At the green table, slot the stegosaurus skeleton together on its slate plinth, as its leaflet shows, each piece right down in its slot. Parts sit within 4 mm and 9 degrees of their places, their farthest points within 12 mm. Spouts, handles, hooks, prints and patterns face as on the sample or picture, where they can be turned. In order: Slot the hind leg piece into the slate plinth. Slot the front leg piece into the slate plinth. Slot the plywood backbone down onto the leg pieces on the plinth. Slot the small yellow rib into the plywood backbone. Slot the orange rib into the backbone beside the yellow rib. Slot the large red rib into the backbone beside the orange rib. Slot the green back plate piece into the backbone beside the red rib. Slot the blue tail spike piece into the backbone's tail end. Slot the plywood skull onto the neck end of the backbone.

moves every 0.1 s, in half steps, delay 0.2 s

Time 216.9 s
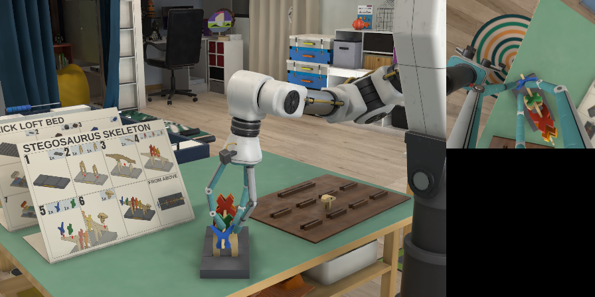C515 R507617530486599500446493584022t500483700i516509700m485508699e588562584

R519446526500512500500e515464545
R536458550500522500500e535460564
R549474572498532499500e556454580
R561490590497540498500e577460585
R566500597497544498500e591476575
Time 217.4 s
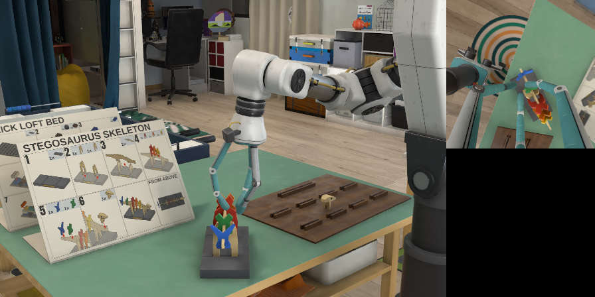C515 R510606533485599501450492587022t500483700i516509700m485508699e588556589

R567508599497546498500e602494561
R567514599498546499500e608506548
R566516601498546499500e612506543
R567518599500546497500
R566518601500548497500
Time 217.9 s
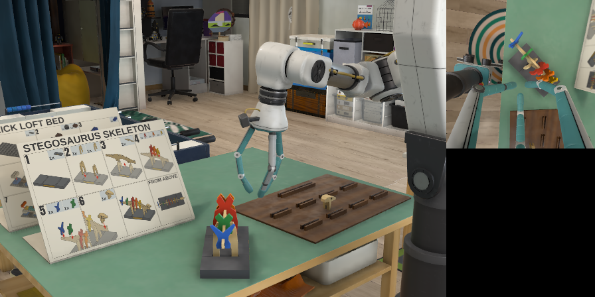C515 R526606555487599503482494598022t500483700i516509700m485508699e610553604

R566520601498548499500
R566522601498546499500
R567522602498546499500e618492521
R566522601498546499500
R566524601498546499500
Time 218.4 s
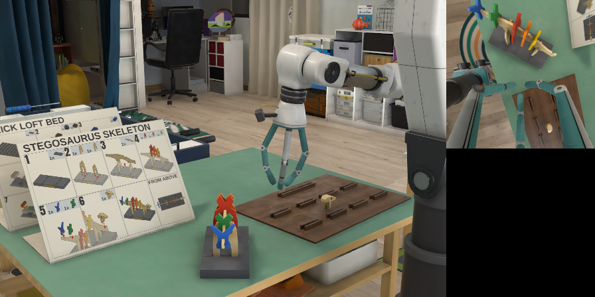C515 R539609574489599506513496599022t500483700i516509700m485508699e627554608

R566524601498546499500
R567526602497546500500
R564526603497546500500
R567528602497546500500
R566530601500546500500
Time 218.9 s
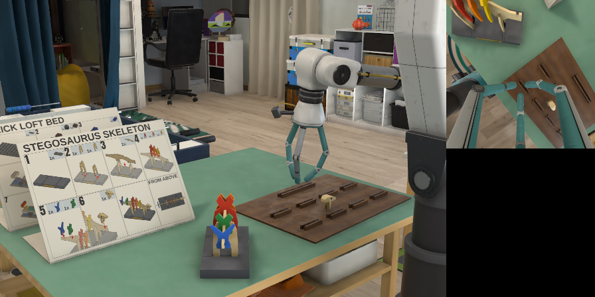C515 R554613596491599507545497589022t500483700i516509700m485508699e646552610

R567534602500546500500
R566540601500546500500
R562546599499544502500
R551558583499538502500
R536566563500528500500
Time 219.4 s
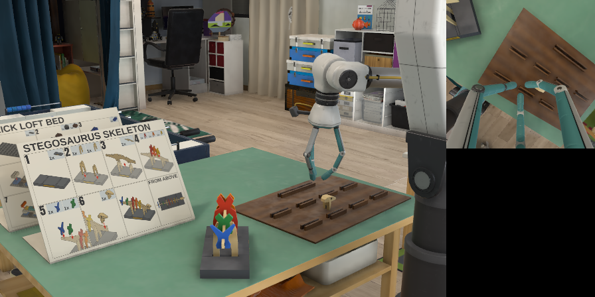C515 R568619617493599508572499569022t500483700i516509700m485508699e662551608

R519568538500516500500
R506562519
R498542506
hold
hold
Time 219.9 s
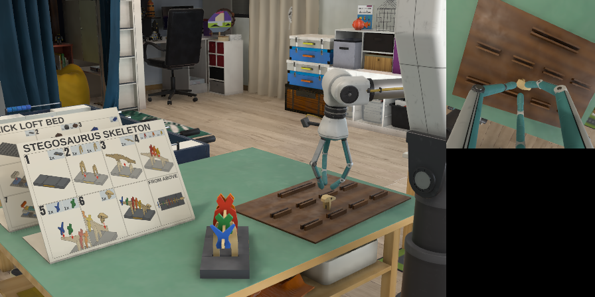C515 R576631630494599509584500554022t500483700i516509700m485508699e668553606

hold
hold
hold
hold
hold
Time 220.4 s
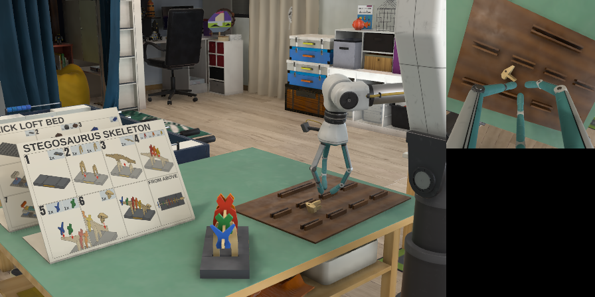C515 R576634630494599509584500554022t500483700i516509700m485508699e668554605

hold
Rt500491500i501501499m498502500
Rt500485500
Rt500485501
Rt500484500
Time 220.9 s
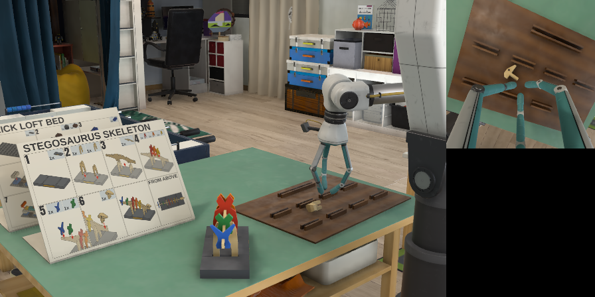C515 R576634630494599509584500554027t500477700i516509699m484509699e668554605

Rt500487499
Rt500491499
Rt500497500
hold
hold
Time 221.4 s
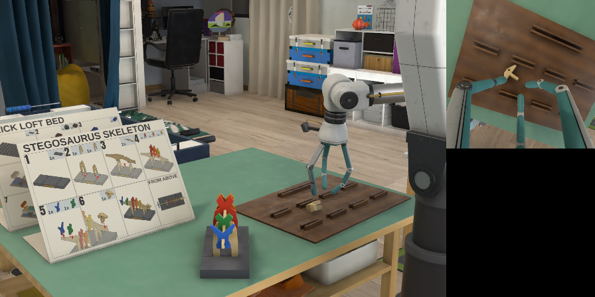C515 R576634630494599509584500554043t500455700i517510699m483510699e668554605

R497490500
R497476500
R493474503498494499500
R492482501497486500500
R488492503494476501500
R484498506492468501500
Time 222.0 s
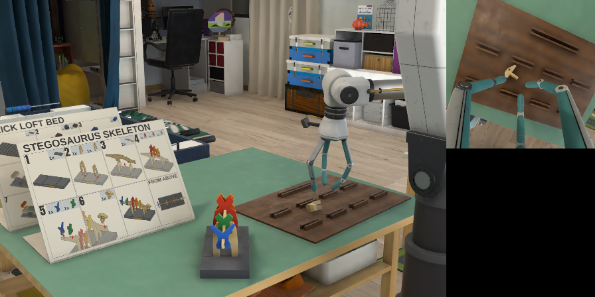C515 R576630630494599509583500556043t500455700i517510699m483510699e668553606

R483500507489462502500e502476514
R480504508487458501500
R480504508486454500500
R478506506486454500500
R478506506487454498500
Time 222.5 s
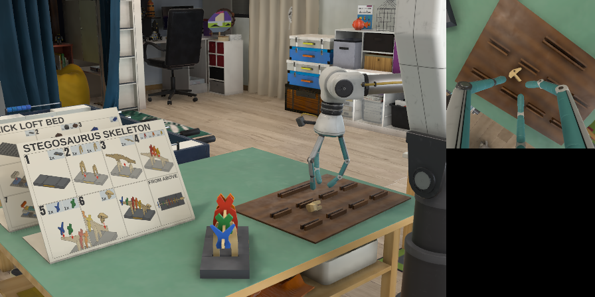C515 R573630630492600499564506576043t500455700i517510699m483510699e665549609

R478506506487454498500
R478506506488454496500
R478506506488454496500
R477508505488454496500
R475508507489454495500
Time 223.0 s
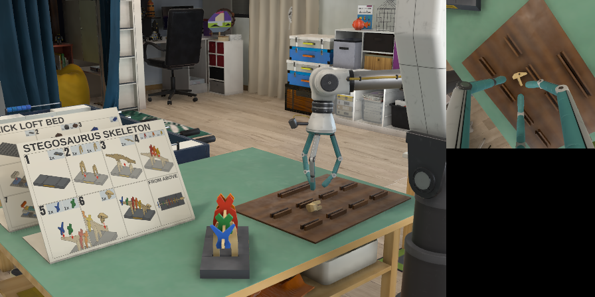C515 R569630631495599488539513591043t500455700i517510699m483510699e658548611

R475508507489454492500
R475506507489454492500
R477508505490456493500
R478508504491456491500
R478510504491454491500
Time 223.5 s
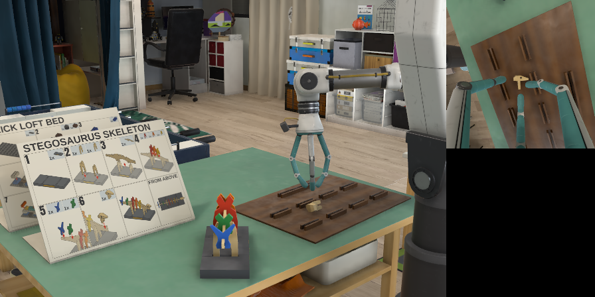C515 R566631632505598480507520598043t500455700i517510699m483510699e646548613

R475508504493454490500e438486505
R476510503493456490500
R476510503495458489500
R482512502494464491500
R484514501496472492500
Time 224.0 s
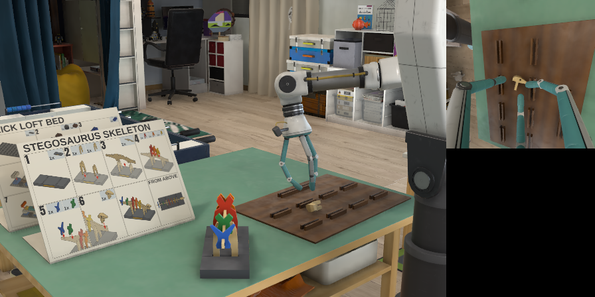C515 R562632632520595478475527593043t500455700i517510699m483510699e629546613

R494520498498482496500
R500526497500490497500
R502524497
hold
hold
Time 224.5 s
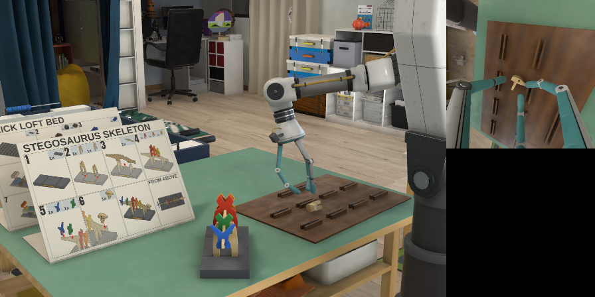C515 R561635632526594479463530588043t500455700i517510699m483510699e623546612

hold
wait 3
R501516496501500498500
R503530492
R505542489
R506544492501502498500
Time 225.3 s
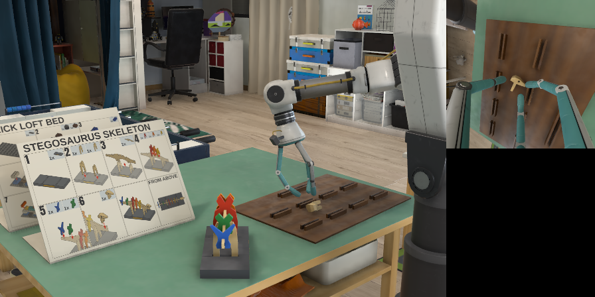C515 R561637632526594479463530588043t500455700i517510699m483510699e623547611

R507540493
R506534495
R503522495
hold
R497506500
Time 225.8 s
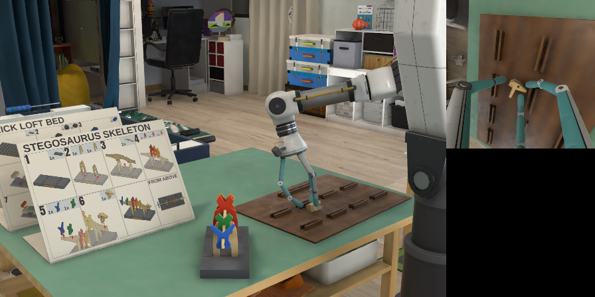C515 R564645630527594480464529589043t500455700i517510699m483510699e623551609

hold
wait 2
Rt500513500i491495500m509494500
hold
Rt500510500
Rt500504500i496498500m504498500
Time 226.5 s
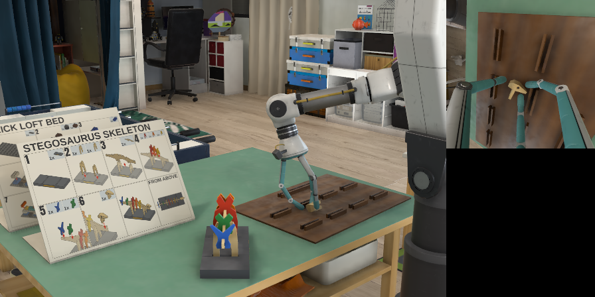C515 R564646629527594480464529589038t500459700i515509699m485509699e623551609

Rt500506499i494496499m507497499
Rt500508499i491495499m509495499
Rt500510498i490493498m511494498
Rt500512498i488492497m513494496
Rt500513497i486492494m515493493
Rt500515496i486492493m514494493
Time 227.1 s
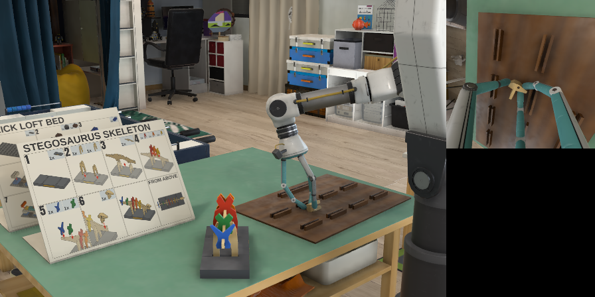C515 R563645630527594480464529589024t500467700i509505701m490505702e623551609

hold
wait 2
R497494500
R497486500
R497476500
R497472500
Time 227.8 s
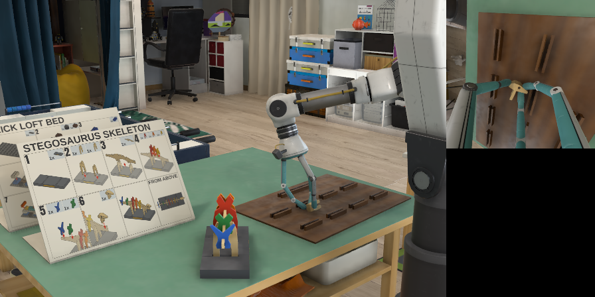C515 R564645629527594480464529589023t500469699i509506701m491506700e623551609

R497472500
R497474500
R497484500
R497492500
hold
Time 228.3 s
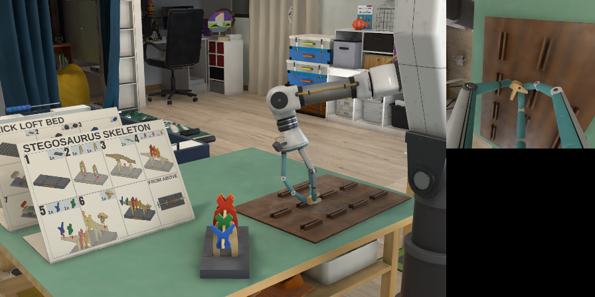C515 R564639629527594480464529589023t500470699i510507701m491507700e625549611

hold
hold
R497484500e519484511
R496466499
R491452496497504508500
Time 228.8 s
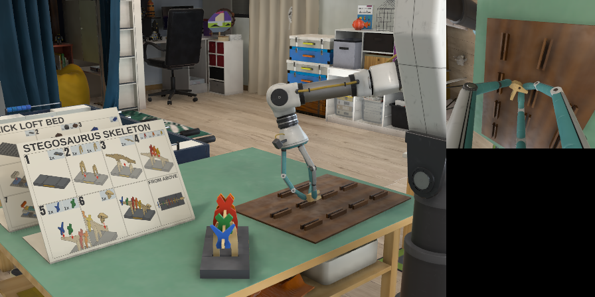C515 R564638629527594480464529589023t500470699i510507701m491507700e625549611

R483454490492508514500
R476462483488514523500
R467468477485518528500
R463474473484520536500
R461476472483520537500
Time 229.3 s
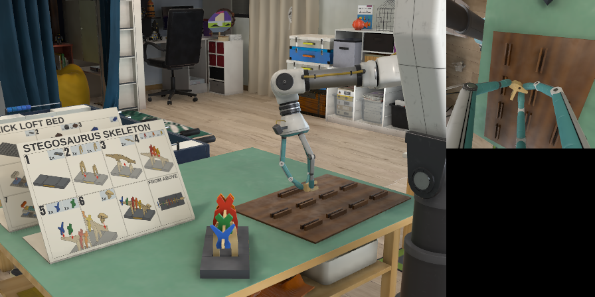C515 R560629627517595475466530589023t500470699i510507701m491507700e630545613

R462478470485520538500
R460480469486522540500
R459482468488522541500
R459484468488522541500
R459484468490522542500
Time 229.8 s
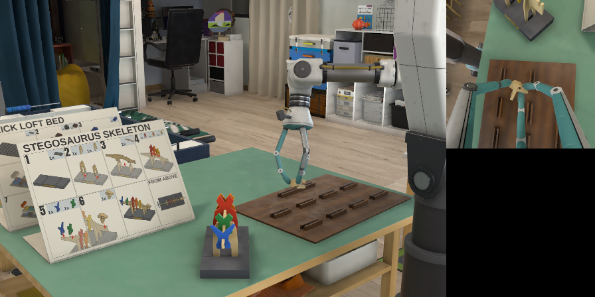C515 R551624620487593465471530591023t500470699i510507701m491507700e642548613

R459486468490522542500
R460486466493522541500e580520474
R461488465494522543500e578520470
R460488464496522544500
R458490465496522544500
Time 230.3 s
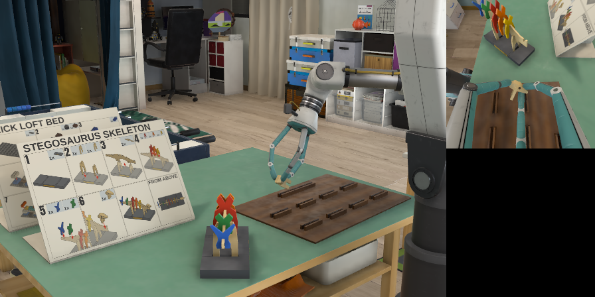C515 R539618612452580464477528593023t500470699i510507701m491507700e658554608

R458490465497520542500
R458492465500522542500
R457492464501522543500
R456494461501522543500
R456492461504522542500
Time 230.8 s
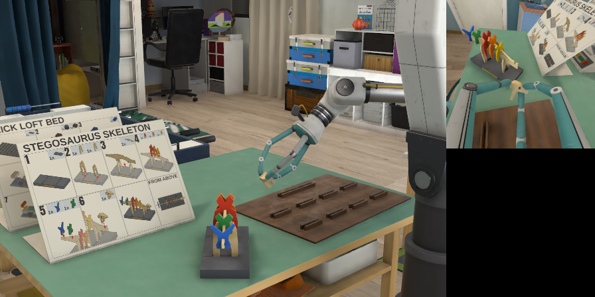C515 R530615606428563472483524596023t500470699i510507701m491507700e667560601

R455494460504522542500
R455494460507522542500
R453496459507522542500
R453496459509522543500
R452498461510522541500
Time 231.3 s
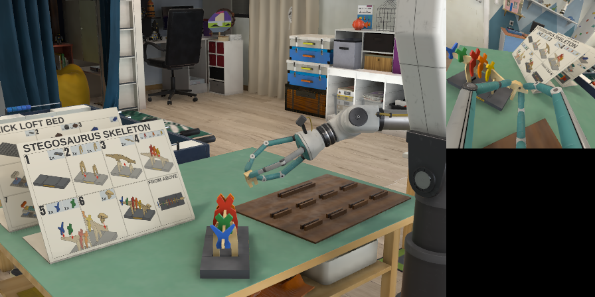C515 R519611599407536488493516598023t500470699i510507701m491507700e672575584

R454502462511522540500
R456506466512520538500
R460514469511518533500
R469522478510514524500
R480534486505510513500
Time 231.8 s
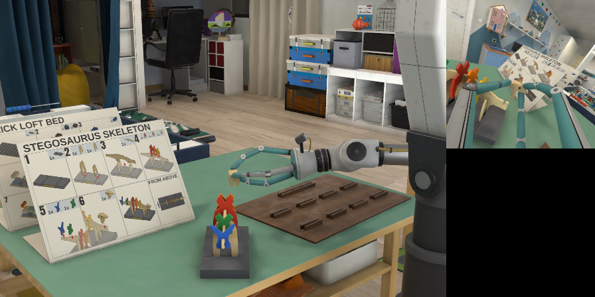C515 R511609593401511502503509600023t500470699i510507701m491507700e668588566

R490540493503506507500
R494534498500502503500
hold
hold
hold
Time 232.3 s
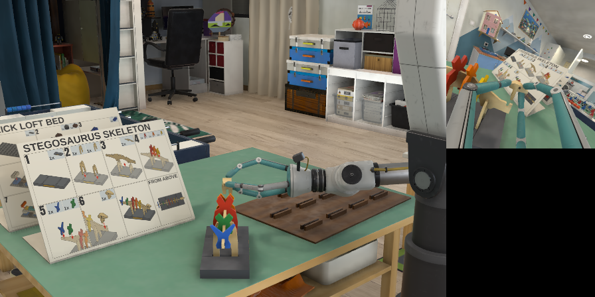C515 R508614591400502508508506599023t500470699i510507701m491507700e664591562

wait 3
R498510499
R498518499502500501500
R498526499
R498526499
R498524499499500502500
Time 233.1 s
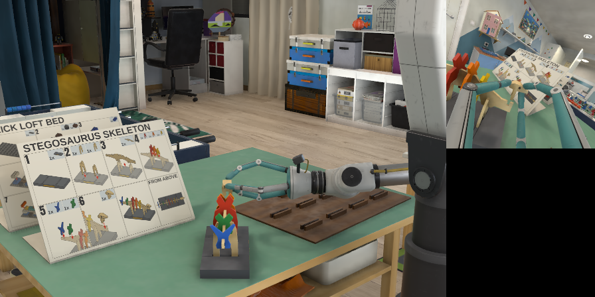C515 R508615590400502508508506599023t500470699i510507701m491507700e664590563

R498522499
R497516500
hold
hold
hold
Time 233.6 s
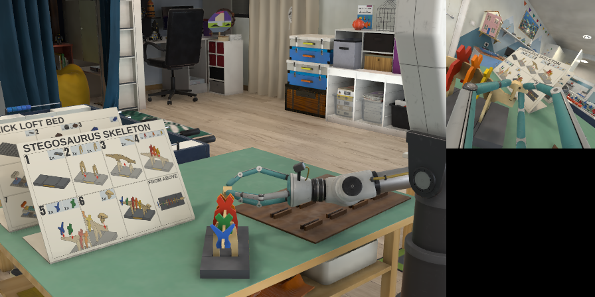C515 R508619590400500508508506600023t500470699i510507701m491507700e663589566

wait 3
R497508500497500500500
R498514503494500501500
R498518506494500501500
R498520506494500501500
R498516503494500501500
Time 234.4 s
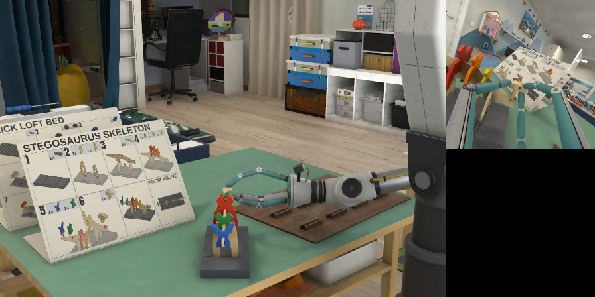C515 R508620590400500508508508599023t500470699i510507701m491507700e662589567

hold
hold
hold
hold
hold
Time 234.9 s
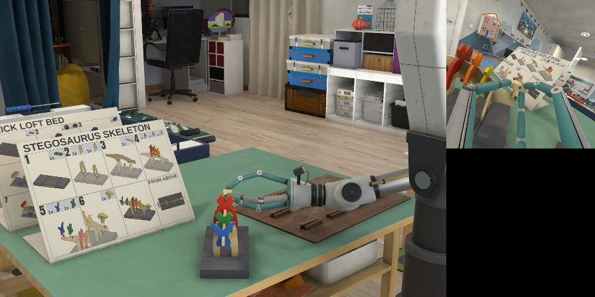C515 R508622591400499508508511599023t500470699i511507701m492507700e661588569

hold
R497512500500500497500
R496516502498498496500
R496522502
R496522502
R499520502
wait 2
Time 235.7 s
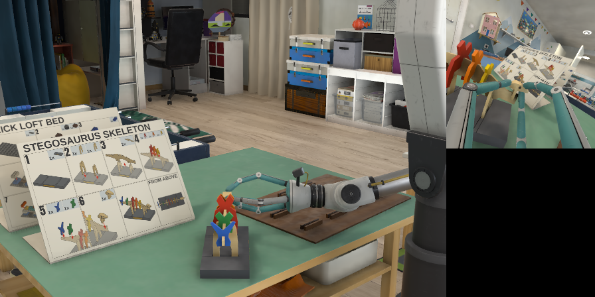C515 R508624591400500507507512599023t500470699i511507701m492507700e661588571

hold
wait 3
R497512500
R497516500
R497520500
R499522502
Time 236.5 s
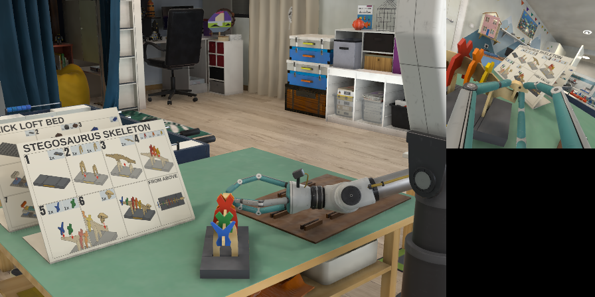C515 R508625591400500507507512599023t500470699i511507701m492507700e660587571

R499520502t500498502i493496498m499495500
Rt500497502i488494496m497492500
Rt500498502i482493494m495490500
Rt500502500i477494491m493489499
Rt500506498i475496491m491489499
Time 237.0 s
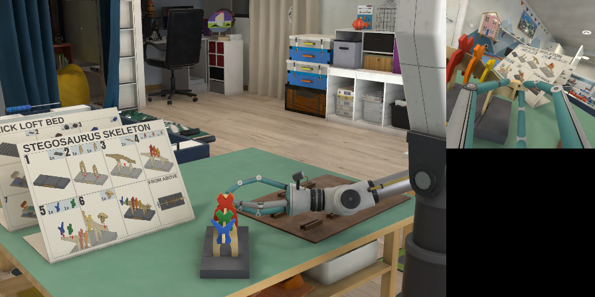C515 R508626592400500507507512599025t500465701i513504701m494505700e659587572

Rt500510496i475498491m491490499
hold
Rt500503500i501496500m508502500
Rt500503501i503492500m513502499
Ri502489499m517502498
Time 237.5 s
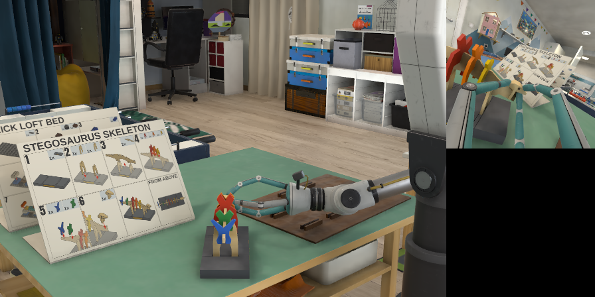C515 R508626592400500507507512599024t500468699i507508700m488505700e659587572

Ri494487496m514499497
Rt500504500i486487494m509496497
R497502498t500505499i480488492m505494496
R497500498
R497498498
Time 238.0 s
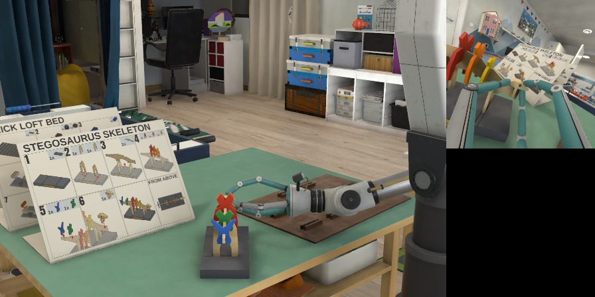C515 R508627592400500507507512599024t500468700i516504702m496506700e659587572

Rt500502499i487500497m495497500
Rt500503498i482500495m494496499
Rt500504498i478499493m494495499
Rt500504498i479495492m497492498
Rt500503499i480491491m502490498
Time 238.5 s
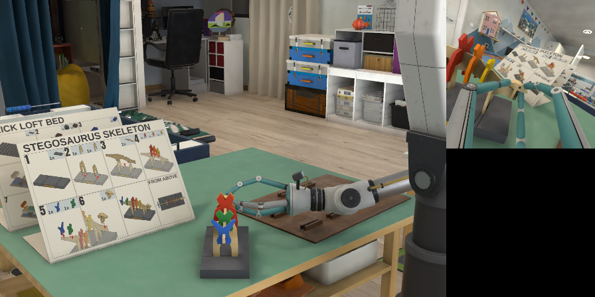C515 R508626592400500507507512599025t500469699i509508701m489507700e660587571

Rt500497500i493499496m495496499
Rt500493500i499503497m492499499
Rt500490500i504506497m490502499
Rt500496500i509508499m488504501
Rt500502501i511507502m490505503
Rt500506501i506502503m497505504
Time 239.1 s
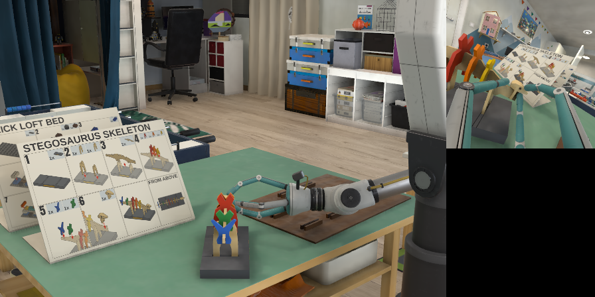C515 R508626592400501507507512599035t500462698i509512698m483507698e660587571

Rt500508500i499497502m507502503
Rt500507500i495495501m509498500
Rt500499500i497496500m507496498
Rt500493501i500496500
Rt500493500
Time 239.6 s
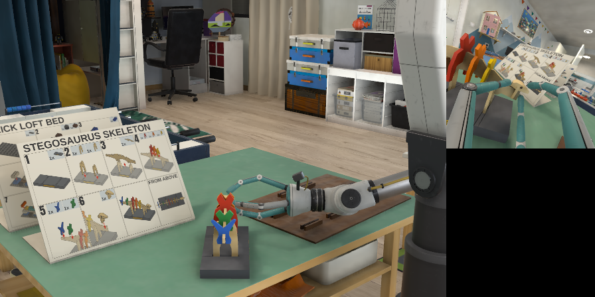C515 R508627591400501507507512599037t500470699i516515700m481512702e660587571

Rt500496500m500499498
Rt500495500
Rt500495500m500500499
Rt500495500m500500501
R501504498
R511502498t500499500
R520502497t500502500
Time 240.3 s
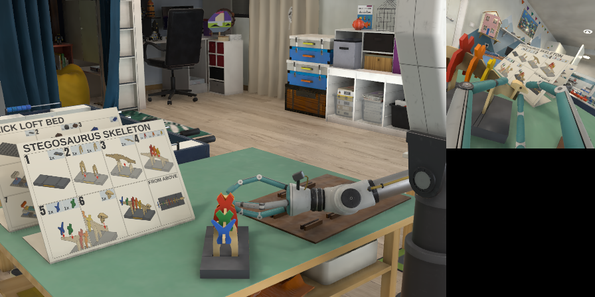C515 R508626592400501507507512599039t500460699i516511700m483509699e660587572

R526500499t500504500
R528494498t500502500i500500499
R533484499t500499500i501499499
R536476498
R534470497m499501500
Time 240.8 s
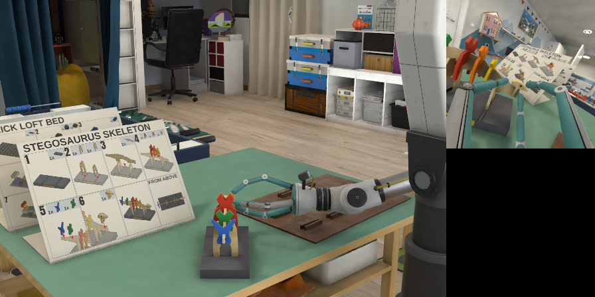C515 R512626591400501507507512599038t500462699i516511700m483509700e664586571

R527476497
R514484498
hold
Rt500499501
hold
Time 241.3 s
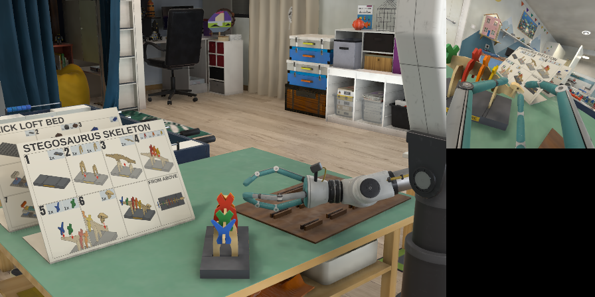C515 R519620591400501507507512599040t500461699i517510700m483510700e672584570

hold
R496496502502498497500t500506500i504502500m497501500
R496490502504494491500t500512500
R492488504509490484500t500513500
R492492504513484478500t500503499i496498499m504498498
R488494506517480473500t500510496i484491494m516491494
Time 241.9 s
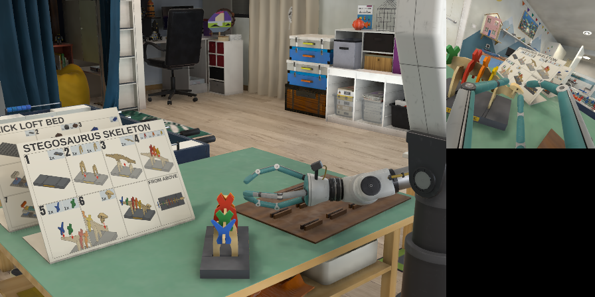C515 R519620591400502506506511599040t500466700i520512700m480511700e673584570

R488496506520478468500t500503499i498499499m501500499
R487496505520476465500t500510498i494496498m506497498
R487496505522476466500t500499502i510506503m490506503
R487494505522476466500
R487496505522476466500
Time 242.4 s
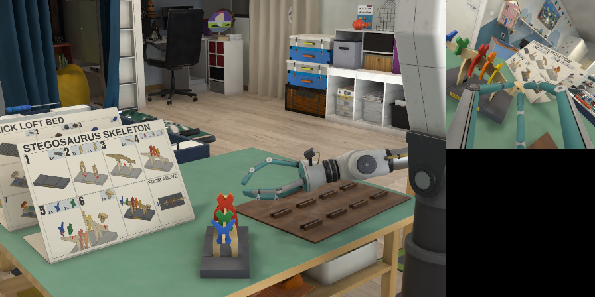C515 R517619591403524493492498600019t500480697i512507697m488507697e672578580

R488494503520476465500
R488496503520476465500
R485496504520476465500
R483496503523476465500
R483494503523476465500
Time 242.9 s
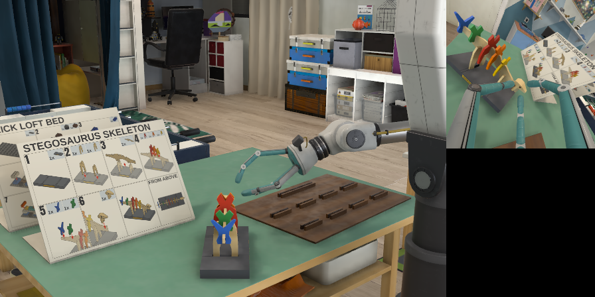C515 R516619591413545483475488596034t500477699i520512699m480512699e667570592

R484496501521476464500
R486496502520476465500
R484498501520476465500
R483498503520476465500
R482498502521476464500
